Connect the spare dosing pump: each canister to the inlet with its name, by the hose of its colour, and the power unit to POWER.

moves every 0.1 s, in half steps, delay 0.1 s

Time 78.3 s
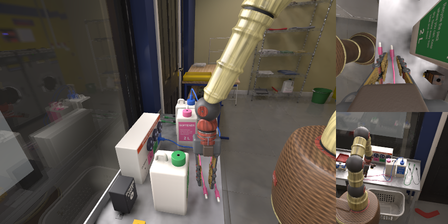C526 R528625355499598481400500509028e578464358

R504508501
R503508500
R503508500
R501508501
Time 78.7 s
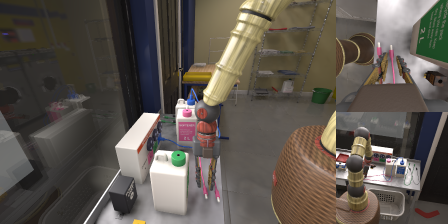C526 R529627355499598481400500509028e577465358

R501508501
R501506501
R503506500
R503508500
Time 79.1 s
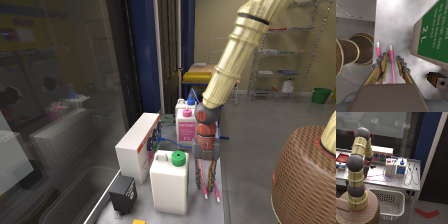C526 R529629355499598481400500509028e576467359

R503508500
R503496500
hold
R501498501
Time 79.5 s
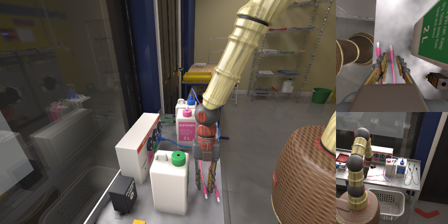C526 R529630354499598481400500509028e575467359

hold
hold
hold
R503498503500500500472
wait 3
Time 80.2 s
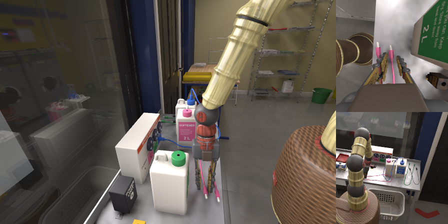C526 R529630355499598481400501509028e575467359

hold
R503496500
hold
R503496500
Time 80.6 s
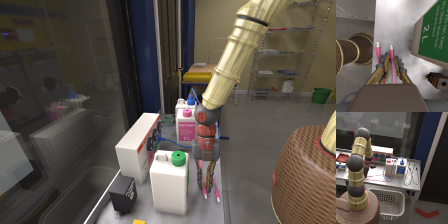C526 R529630355499598481400500509015e576467359

hold
hold
hold
hold
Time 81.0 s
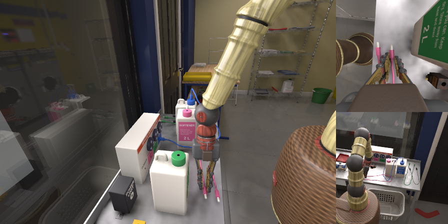C526 R529630355499598481400500509014e575467359

hold
hold
hold
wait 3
R504468501
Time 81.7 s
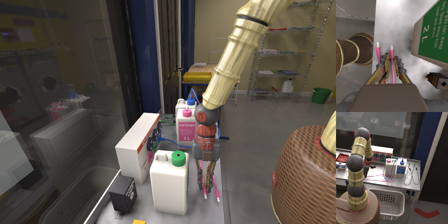C526 R529630355499598481400500509014e575467359

R505436507503500500500
R502404518517502499500
R504392531531504496500
R502390542544506494500
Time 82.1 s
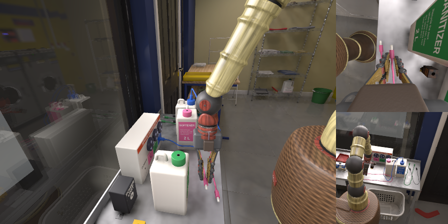C526 R529613358499600491401500510014e585455355

R499394551552508491500
R497396560558508490500
R494392565562508492500
R495392571562508492500
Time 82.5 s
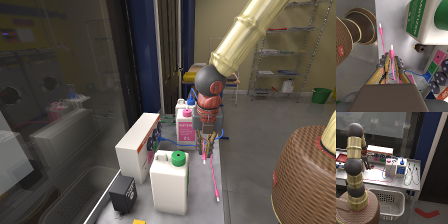C526 R529595367504597523401501515014e593448349

R493392575563510490500
R494396581563512487500
R491398584564512486500
R488404587564512483500
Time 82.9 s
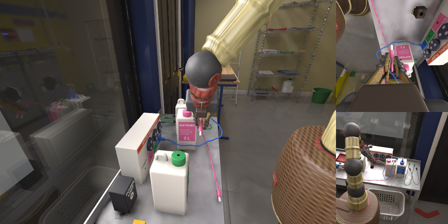C526 R527572384515576564403501523014e593447344

R487410591564512483500
R480422596564512483500
R472438599563510482500
R464472592554508482500
